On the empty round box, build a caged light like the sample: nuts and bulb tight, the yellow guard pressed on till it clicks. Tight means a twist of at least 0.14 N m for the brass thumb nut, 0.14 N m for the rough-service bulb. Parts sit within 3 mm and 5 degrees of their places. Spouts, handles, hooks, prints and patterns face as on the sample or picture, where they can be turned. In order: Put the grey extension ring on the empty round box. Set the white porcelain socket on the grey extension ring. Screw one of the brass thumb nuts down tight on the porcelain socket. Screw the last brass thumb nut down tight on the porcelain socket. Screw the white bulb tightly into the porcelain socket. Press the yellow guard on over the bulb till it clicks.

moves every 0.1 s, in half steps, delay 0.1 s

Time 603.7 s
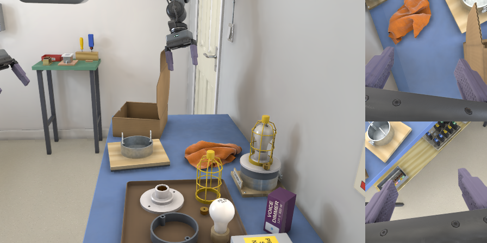C520 R364570511563573474454508412094e268538579 L501560565514590459412531537094e502436638

hold
B501500503
B503499512
B507498523
B511497534
B514497544
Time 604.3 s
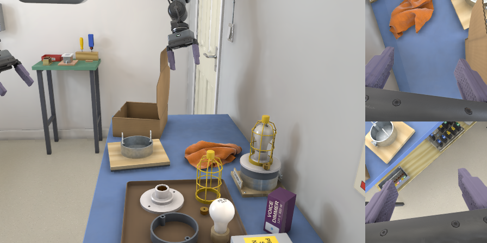C520 R372570508565573478460508409094e271538570 L505560571517590460410531531094e501436644

B516496554
B519496562
B521496568
B522495572
B523495575
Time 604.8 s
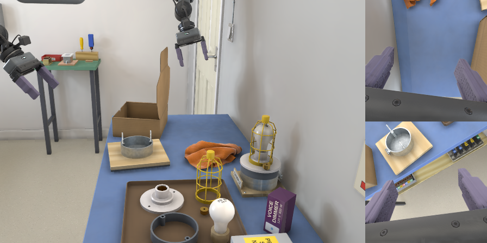C520 R401570504568573494483508402094e289538539 L515560597526590465405531509094e493436667

B523495576
B523495575
B523495573
B521496569
B519496563
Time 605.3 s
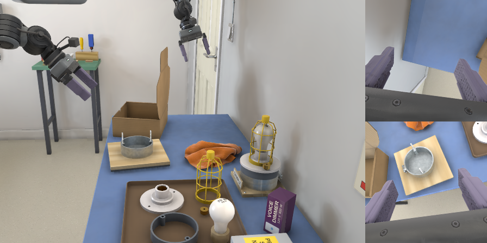C520 R435570507567573514511508401094e317538509 L518560629535590473407531481094e477436690

B517496556
B515497548
B512497538
B508498527
B504499516
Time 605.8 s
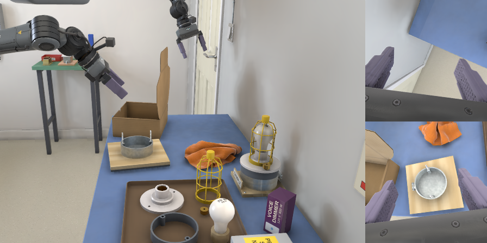C520 R455570514564573525528508404094e338538496 L516560648539590480411531466094e465436701

B502499506
B503494506
B507487515
B512478526
B518471536
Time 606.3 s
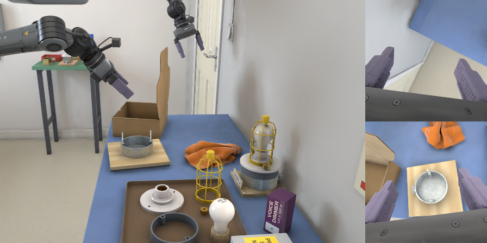C520 R458570513562573528533508406094e343538488 L512559650540590482413531461094e459436700

B522464544
B526458552
B529453558
B532449563
B534446567
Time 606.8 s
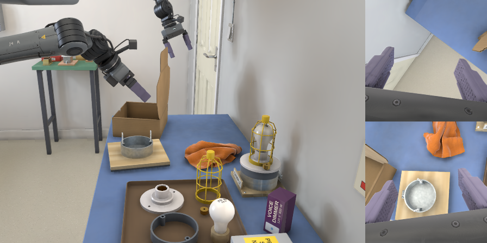C520 R472570504555573541552508415094e364538457 L496560650543590491423531444094e434436688

B535444570
B536444571
B536444570
B535445568
B533448565
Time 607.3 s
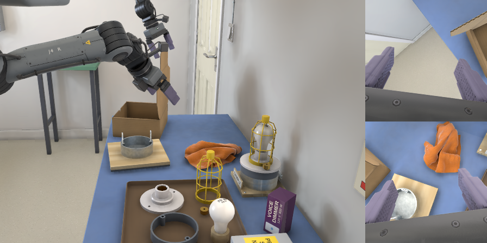C520 R492570498542573554573508432094e401538424 L476560645544590502441531425094e406436665

B530452561
B527456555
B523461548
B519468539
B515475531
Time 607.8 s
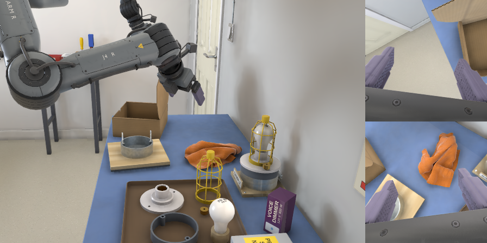C520 R508570498530573561585508448094e433538406 L463560638542590511457531415094e390436643

B511482522
B506490512
hold
hold
hold
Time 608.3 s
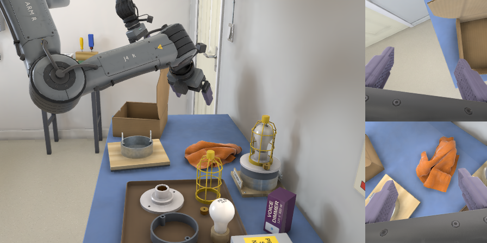C520 R511570498528573563587508452094e441538404 L460560636542590513461531413094e387436639

hold
hold
E494500
E476501
E446503
E414506
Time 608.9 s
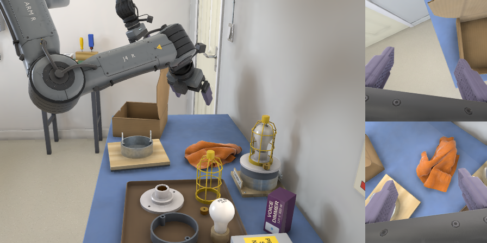C520 R511570498528573563587508452094e441538404 L460560636542590513461531413094e387436639

E385507
E364508
E354509
E355509
E368508
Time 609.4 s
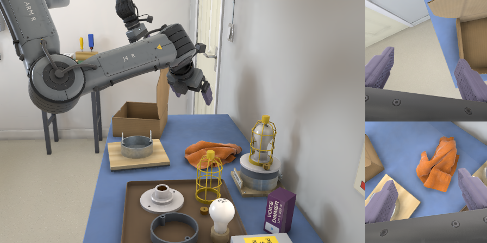C520 R511570498528573563587508452094e441538404 L460560636542590513461531413094e387436639

E391507
E422505
hold
hold
hold
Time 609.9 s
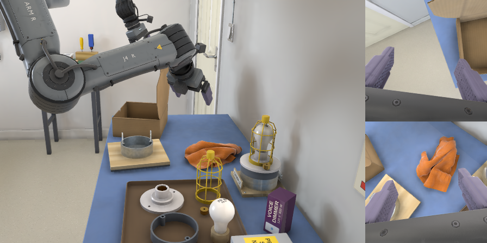C520 R511570498528573563587508452094e441538404 L460560636542590513461531413094e387436639

hold
hold
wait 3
R500502498498502502500
R499508494497506505500e508490488
R498516488493512508500e513482477
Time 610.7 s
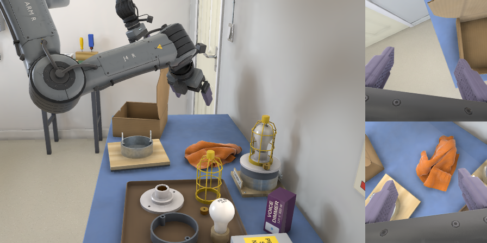C520 R511571498528574561586509450094e442537403 L460560636542590513461531413094e387436639

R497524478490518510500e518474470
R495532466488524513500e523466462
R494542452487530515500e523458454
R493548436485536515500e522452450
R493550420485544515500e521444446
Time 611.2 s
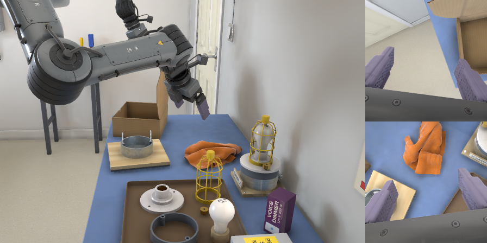C520 R509581486531584544569512428094e447527392 L460560636542590513461531413094e387436639

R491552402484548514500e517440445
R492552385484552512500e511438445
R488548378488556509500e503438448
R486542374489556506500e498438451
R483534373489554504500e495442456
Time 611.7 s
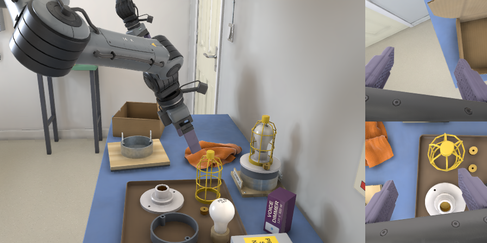C520 R506594455537592515524506403094e449510377 L460560636542590513461531413094e387436639

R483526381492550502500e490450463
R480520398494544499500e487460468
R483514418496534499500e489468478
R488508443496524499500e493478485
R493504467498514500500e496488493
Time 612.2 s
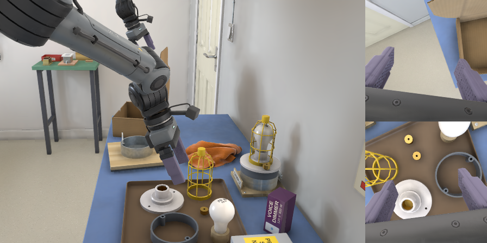C520 R502599429539592495486500401094e446499369 L460560636542590513461531413094e387436639

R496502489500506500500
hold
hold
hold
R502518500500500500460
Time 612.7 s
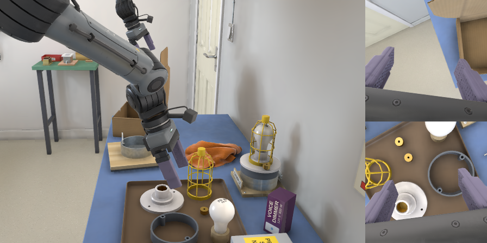C520 R501599427539592494483500401094e446498368 L460560636542590513461531413094e387436639

R502538500500500500460
R500550502500500500460
R502554502
R502558502
R502556502500498500460
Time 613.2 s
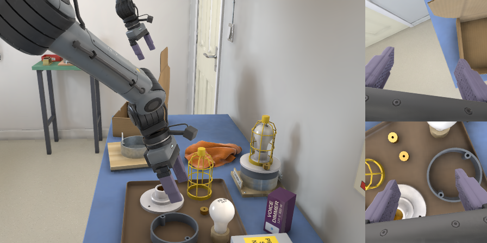C520 R502613428539592494483500401071e447505372 L460560636542590513461531413094e387436639

R502556502498498500460
R502554500500500500469
R500546502
R498538498
R500534500
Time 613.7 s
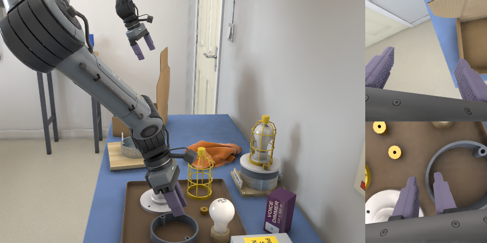C520 R502627428539592494484500401026e448512378 L460560636542590513461531413094e387436639

R500530500
R500516500
hold
hold
R500500500500500500474
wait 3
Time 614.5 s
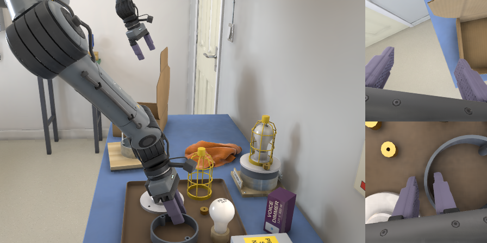C520 R502631428539592494484500401026e449514380 L460560636542590513461531413094e387436639

hold
hold
hold
hold
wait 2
R500478500498498500500
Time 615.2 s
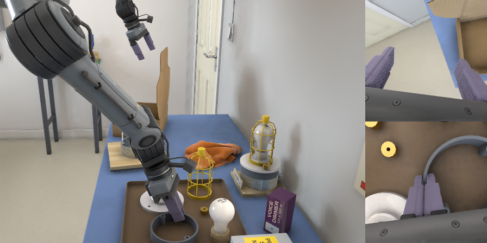C520 R502631428539592494484500401005e449514380 L460560636542590513461531413094e387436639

R498456502498494500500
R494436518500484500500
R482426541500472500500
R469442568500468500500e508478490
R457466587500470500500e514498509
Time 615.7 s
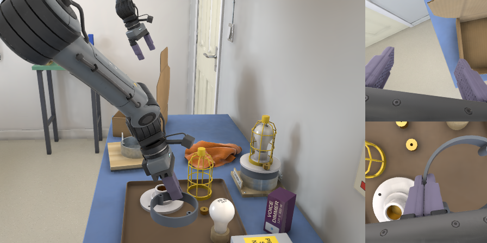C520 R498615436540592501502500400005e449506374 L460560636542590513461531413094e387436638

R451480598500470500500e517514521
R451484598500470500500
R453486598500472500500
R453486598500472500500
R451486596500472500500
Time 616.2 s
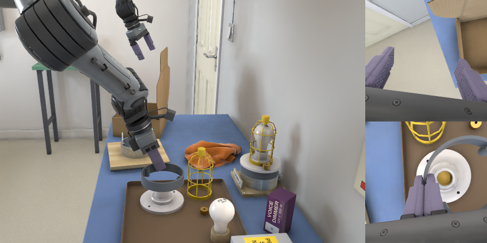C520 R485610464538592512530500405005e454512382 L460560636542590513461531413094e387436639

R451484596500472500500
R453484596500472502500
R451486596500470502500
R451484596500470500500
R451484596500472500500
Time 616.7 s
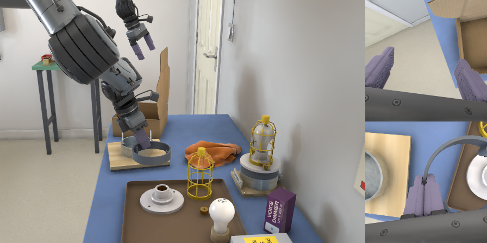C520 R471606491533592522556500417005e460521397 L460560636542590513461531413094e387436639

R453484598500472500500
R451486596500472500500
R451486594500472500500
R451484594500472500500
R453484594500472500500
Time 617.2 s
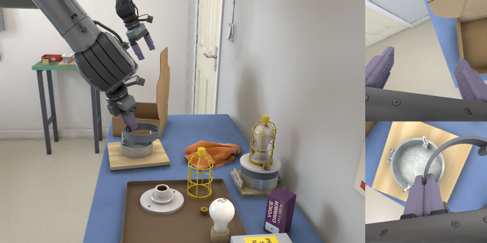C520 R458602517526592530576500435005e462530420 L460560636542590513461531413094e387436639

R457490585500474500500
R472512551500484500500
R489530517500492500500
R500524500
hold
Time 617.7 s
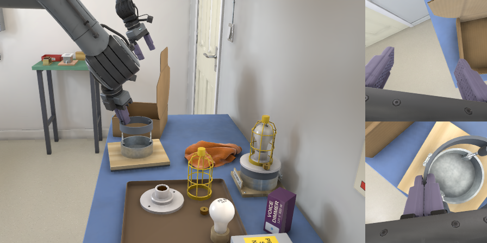C520 R451605530521592533584500446005e463531431 L460560636542590513461531413094e387436639

hold
hold
hold
R498500498500500502500
R496502499500498502500
R498502498
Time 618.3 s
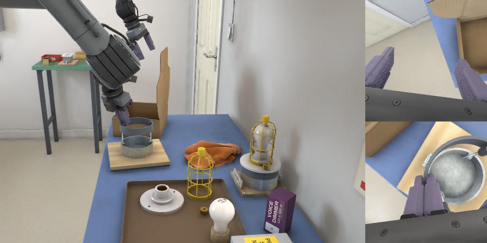C520 R451605529520592534585501447005e463531431 L460560636542590513461531413094e387436639

R500504498
R500508500
R500510500
R500508500
R500510500
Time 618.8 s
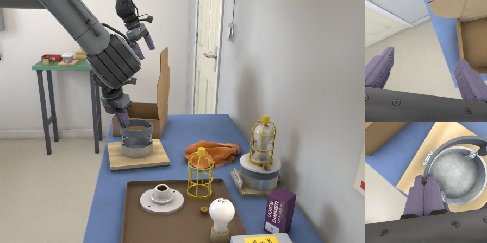C520 R451607529520592534585501447005e463531431 L460560636542590513461531413094e387436639

R500512500
R500510500
R500508500
R500510500
R500510500
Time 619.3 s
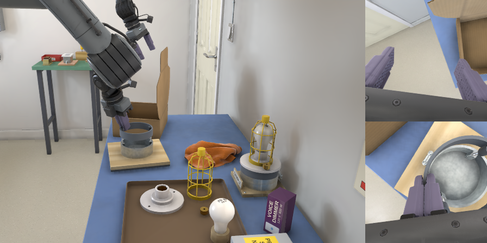C520 R451610529520592534585501447005e463531432 L460560636542590513461531413094e387436639

R500510500
R500510500
R500510500
R500508500
R500510500
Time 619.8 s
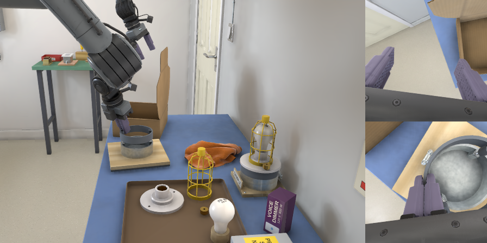C520 R451613529520592534585501447005e463531432 L460560636542590513461531413094e387436639

R500510500
R500510500
R500510498
R500510498
R500510500
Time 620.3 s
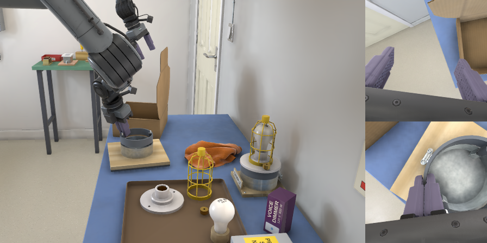C520 R451616529520592534585501447005e464531433 L460560636542590513461531413094e387436639

R500510500
R500510500
R500510498
R500500500
hold
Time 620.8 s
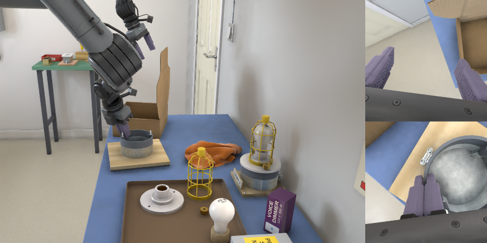C520 R451617529520592534585501447005e463531433 L460560636542590513461531413094e387436639

hold
hold
hold
hold
R500500500500500500521
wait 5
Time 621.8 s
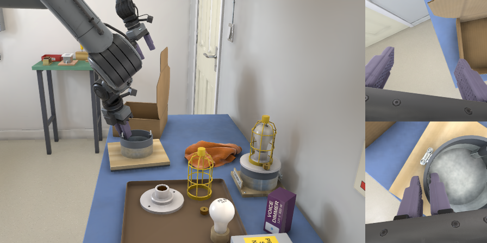C520 R451617529520592534585501447026e463531433 L460560636542590513461531413094e387436639

hold
hold
R500478500
R501456496500498500532
R512440479500496500500
R522432459500494500500
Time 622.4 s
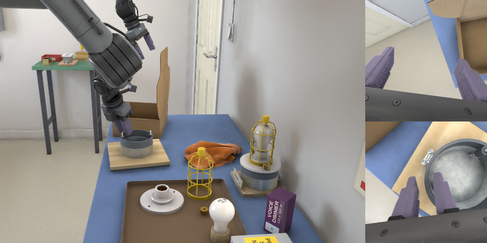C520 R451611529520592534585501448026e465530429 L460560636542590513461531413094e387436639

R533452432500494500500
R541480414498494500500
R547496404498494500500
R547500406500494500500
R545500405500494500500
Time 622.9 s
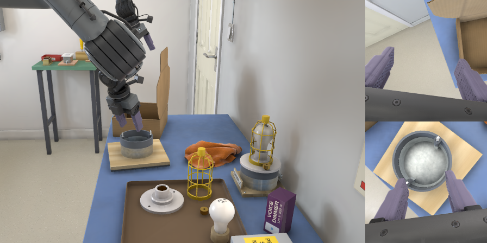C520 R462602507518592535588501453058e468518406 L460560636542590513461531413094e387436639

R547498404500496500500
R547500406500496500500
R546500406500494500500
R547500406500494500500
R547500404500494500500
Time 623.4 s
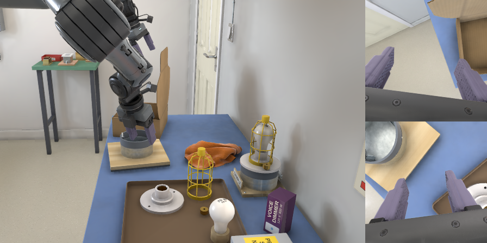C520 R475602481516592536590501457058e461505384 L460560636542590513461531413094e387436639

R547500404500494498500
R546500406500494498500
R545508413500496500500
R539520424500496500500
R523534452498496500500
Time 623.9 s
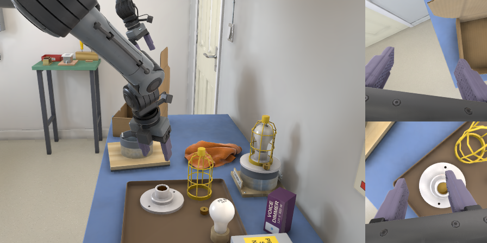C520 R487603455515592536593500462058e453496372 L460560636542590513461531413094e387436639

R508538480
R502524498500498500500
hold
hold
hold
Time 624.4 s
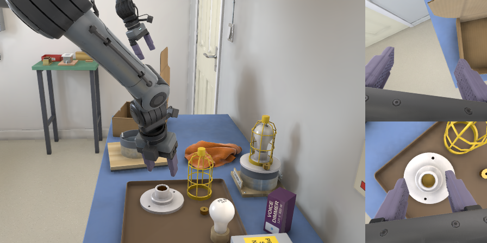C520 R489609451514592536593500464058e453497373 L460560636542590513461531413094e387436639

R500518502
R500536502
R498548502
R500552500
R498546500
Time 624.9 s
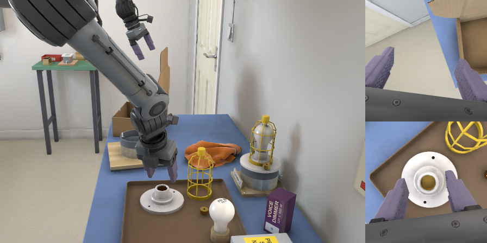C520 R489617451514592536593500464058e455503376 L460560636542590513461531413094e387436639

R498536500
R500530498e507512515
R500526500
R502514500
hold
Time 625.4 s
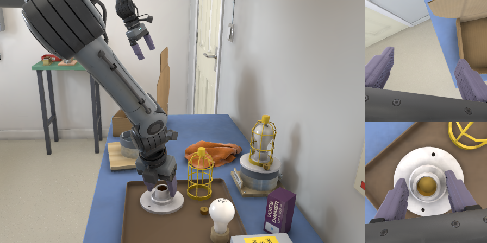C520 R489626451514592536593500464058e456507380 L460560636542590513461531413094e387436639

hold
R500500500500502500460
R500500500500502500460
R500500500500500500460
hold
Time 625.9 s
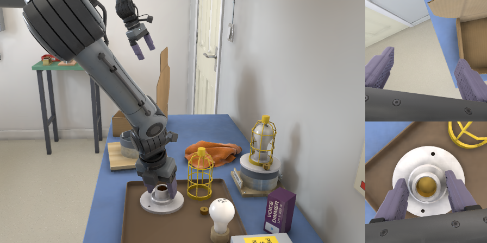C520 R489626451514592536593500463058e456507380 L460560636542590513461531413094e387436639

R500500500500500500460
R500500500500500500460
R500500500500500500490
R500500500500500500490
R500500500500500500490
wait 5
R500480502
R499456504500502500500
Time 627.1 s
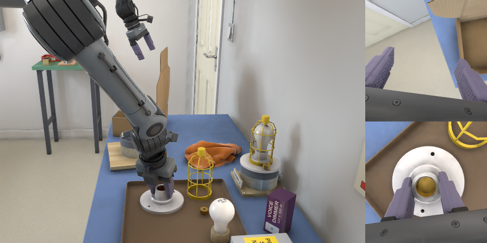C520 R489626451514592536593500464039e456506379 L460560636542590513461531413094e387436639

R497434515500510500500
R488422531500518500500
R480434558500520500500
R472452580500520500500
R467464593502518500500
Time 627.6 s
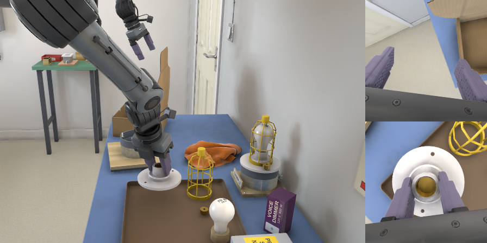C520 R486609461519592533587500451039e456503377 L460560636542590513461531413094e387436639

R465470593502518500500
R466472591500518500500e534534556
R466474591500518500500e537536566
R467472593500518500500
R465472593500518502500
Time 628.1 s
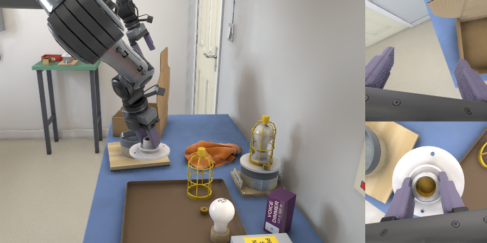C520 R476601486525592530577500437039e464513394 L460560636542590513461531413094e387436638

R465472593500518500500
R466472591500518500500
R464472591500518500500
R468476589500520500500
R471498574500520500500
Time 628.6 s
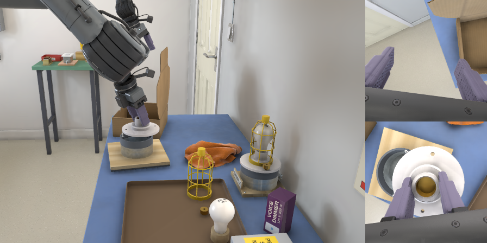C520 R467593512530592525565500424039e466527423 L460560636542590513461531413094e387436639

R479522554500518500500
R489536527
R497536507500504500500
R502522498
hold
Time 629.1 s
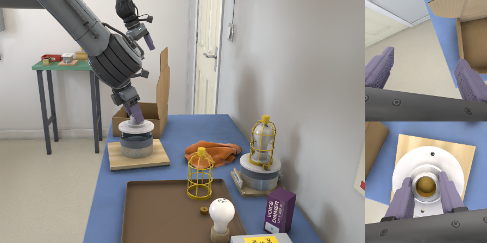C520 R463600522532592521556499417039e464530432 L460560636542590513461531413094e387436638

R500500500
hold
hold
R500502498
R500504498502500500500
R502506500
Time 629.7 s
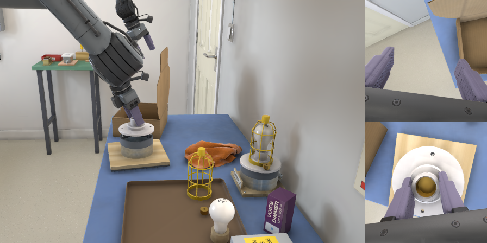C520 R463601522532592522557500418039e465530431 L460560636542590513461531413094e387436638

R502508500
R500508500
R500508498
R500510500
R500510500
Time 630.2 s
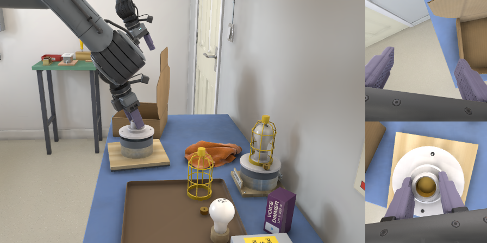C520 R463604522532592522557500418039e466529431 L460560636542590513461531413094e387436638

R498508500
R500508500
R502508500
R500508500
R500510500
